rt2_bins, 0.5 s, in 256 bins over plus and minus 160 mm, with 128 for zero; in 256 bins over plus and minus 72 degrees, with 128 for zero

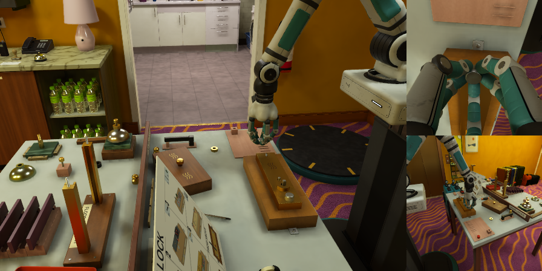R 494 14 103, 0 0 -100, -64 77 0, 18, tips 0 -17 146, 15 -5 146, 9 13 146, -11 14 146, -17 -5 146. Base. Camera 808 1014 662, -9 -88 -47, -99 11 -1

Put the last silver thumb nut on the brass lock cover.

0 123 164 126 127 128 200 249 128 128 128 128 128 128 128 128 128 128 128 128 128 128 128 128 128 128
